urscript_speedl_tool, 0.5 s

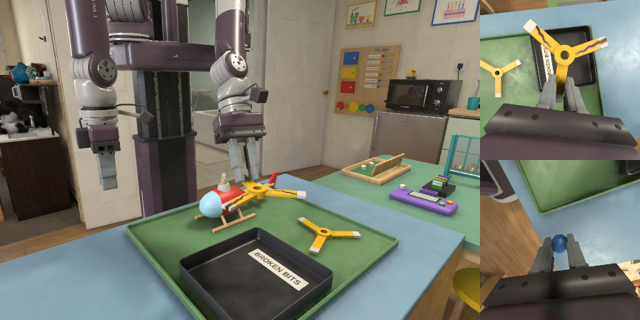R -276 216 558, 0 100 0, 53 0 -85, 27. L 15 189 523, 17 88 -44, -93 0 -36, 19. Base. Camera 380, 0 29 96, 100 -1 0

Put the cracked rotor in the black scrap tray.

speedl(in_tool([0.000, 0.000, 0.000, 0.00, 0.00, 0.00]), a=5) # right
rq_move(254) # right
speedl(in_tool([0.016, 0.000, 0.036, -0.02, 0.01, 0.03]), a=5) # left
rq_move(255) # left
set_base([0.000, 0.000, 0.000])
